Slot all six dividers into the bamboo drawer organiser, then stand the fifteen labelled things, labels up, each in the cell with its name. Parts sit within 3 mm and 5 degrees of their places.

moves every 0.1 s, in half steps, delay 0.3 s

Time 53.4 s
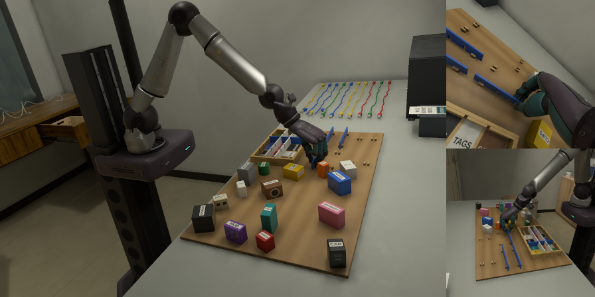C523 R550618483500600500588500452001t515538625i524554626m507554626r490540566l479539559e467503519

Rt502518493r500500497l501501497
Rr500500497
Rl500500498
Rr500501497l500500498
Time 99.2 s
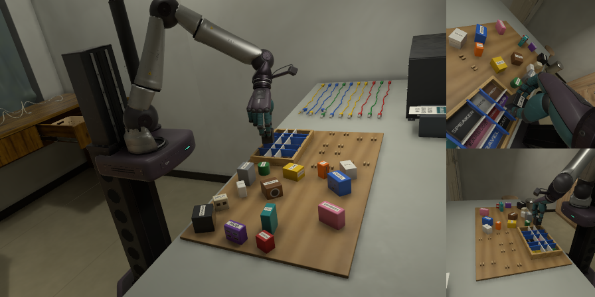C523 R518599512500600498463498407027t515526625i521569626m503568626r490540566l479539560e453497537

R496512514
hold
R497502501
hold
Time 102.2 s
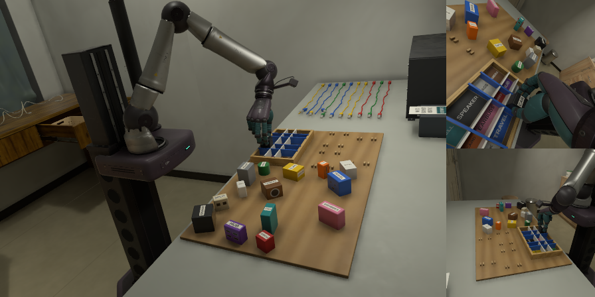C523 R518610517500600499457500410027t515526625i521569626m503568626r490540566l479539560e459502541

hold
hold
hold
R498498499t499503500i500497500m500496499
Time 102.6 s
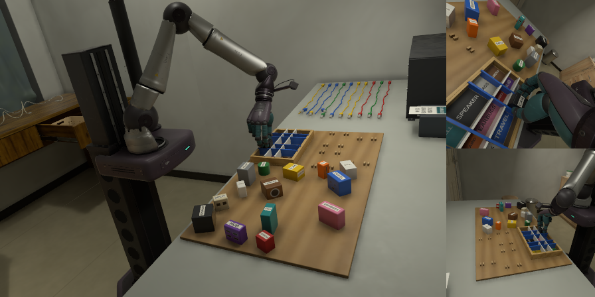C523 R518612517500600499457499410027t515526625i521569626m503568626r490540566l479539560e460502542

R498496499t500501500i500499500m500499500
R498492499t500499500i500502500m500502500
R498490499t500497500i500504500m500504500
R496482498t500493499i500507499m500506499
R499474497t500483499i501516499m501516499
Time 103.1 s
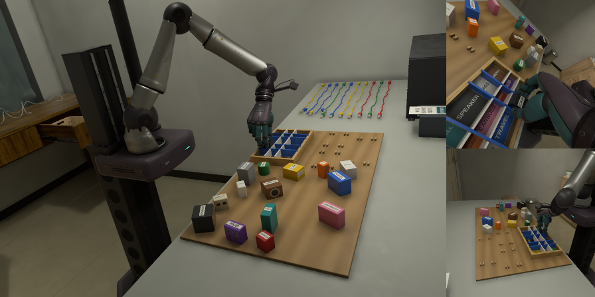C523 R518612517500600499457500410029t515525626i521569627m503568627r490540566l479539560e460502542

R507460488500498500500m502515499
R519452476500494500500i502508499m502509499
R541456450500488500500m502502500e504494471
R562466427501482498500i501500500e521504467
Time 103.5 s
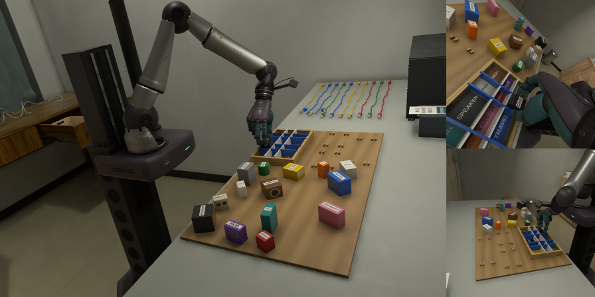C523 R518609517500600499457500410053t515513625i522582626m503581626r490540566l479539560e458501541

R583482403500478500500m501500500
R596492389500474500500
R601496382500472500500
R602500379501472498500
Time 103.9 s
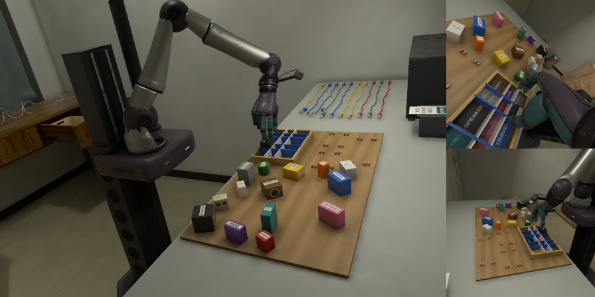C523 R526602508500600500463500407064t515507625i523586625m506586626r490540566l479539560e461501536

R602500379501472498500
R602500379501472498500
R597502387499474497500
R590506397499476497500
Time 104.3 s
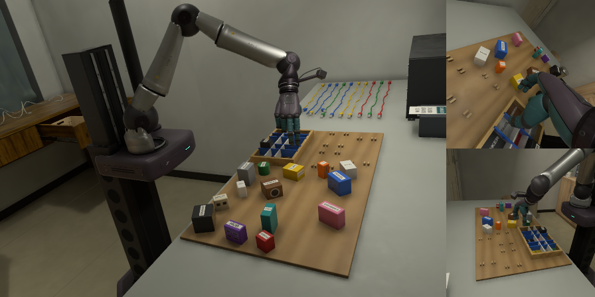C523 R543602489499600500478500402064t515507625i523586625m506586625r490540566l479539560e471507529

R576510415499480497500
R560514430501482498500
R544518449501488498500
R529520462501492498500
